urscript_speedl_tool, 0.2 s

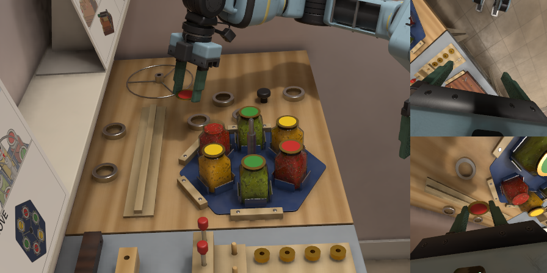R -85 689 1169, -24 94 -25, 74 1 -68, 46. L 302 553 695, 0 100 0, 67 0 -74, 110. Base. Camera 805, -4 57 82, 100 6 0

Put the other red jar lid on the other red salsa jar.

speedl(in_tool([-0.070, 0.214, -0.024, 0.00, 0.00, 0.00]), a=5) # right
rq_move(152) # right
speedl(in_tool([0.000, 0.000, 0.000, 0.00, 0.00, 0.00]), a=5) # left
rq_move(0) # left
set_base([0.000, 0.000, 0.00])
